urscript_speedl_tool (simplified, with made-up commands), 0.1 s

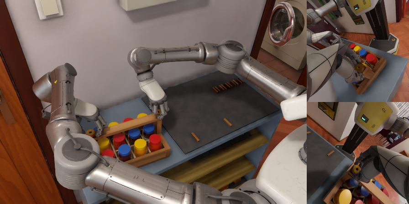R 29 768 781, 0 100 0, 58 0 -81, 26, tips 15 30 135, 26 73 135, 7 72 136, -11 44 71. L -223 768 668, 0 100 0, -100 0 -5, 38, tips 14 -24 134, 26 -78 135, 7 -78 135, -11 -44 71. Base. Camera 944, 1 68 74, 100 -2 0

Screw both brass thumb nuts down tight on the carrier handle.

right: speedl(in_tool([0.002, 0.004, -0.001, -0.01, 0.01, 1.06]), a=5)
right: rq_move(231)
right: set_thumb([-0.016, -0.064, 0.002])
right: set_index([0.001, 0.088, 0.002])
right: set_middle([0.000, 0.081, -0.008])
right: set_ring([0.000, 0.000, 0.000])
left: speedl(in_tool([0.000, 0.000, 0.000, 0.00, 0.00, 0.00]), a=5)
left: rq_move(161)
left: set_thumb([0.000, 0.000, 0.000])
left: set_index([0.000, 0.000, 0.000])
left: set_middle([0.000, 0.000, 0.000])
left: set_ring([0.000, 0.000, 0.000])
set_base([0.000, 0.000, 0.00])
